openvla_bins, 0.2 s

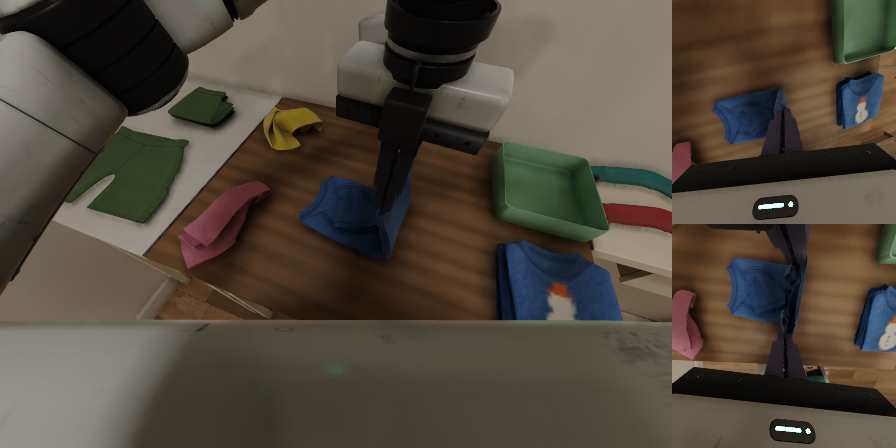R 68 -35 312, 0 53 85, 90 36 -23, 3. L 123 -140 377, 19 65 74, 88 22 -42, 4. Base. Head 0 58. Camera 423, 0 -53 -85

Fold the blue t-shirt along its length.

131 129 128 128 129 129 0 131 128 127 128 129 129 0 128 128 129 128 128
